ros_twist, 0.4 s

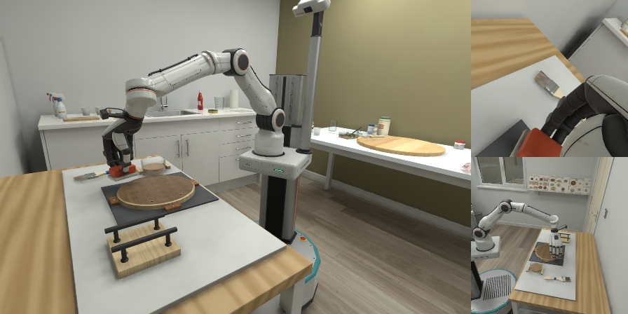R 700 -310 102, 0 1 -100, -11 -99 -1, 38, tips 22 36 176, 29 95 178, 5 95 178, -18 94 173, -39 92 155. Base. Camera 1226 455 395, -84 -47 -29, -49 87 2

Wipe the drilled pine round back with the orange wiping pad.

twist: {linear: {x: -0.091, y: 0.053, z: -0.026}, angular: {x: -0.01, y: 0.01, z: -0.61}}
gripper: {position: 0.023}
thumb: {thumb_x: -0.003, thumb_y: -0.001, thumb_z: 0.000}
index: {index_x: 0.000, index_y: 0.000, index_z: 0.000}
middle: {middle_x: 0.000, middle_y: 0.000, middle_z: 0.000}
ring: {ring_x: 0.000, ring_y: 0.000, ring_z: 0.000}
little: {little_x: 0.000, little_y: 0.000, little_z: 0.000}
cmd_vel: {linear: {x: 0.000, y: 0.000}, angular: {z: 0.000}}
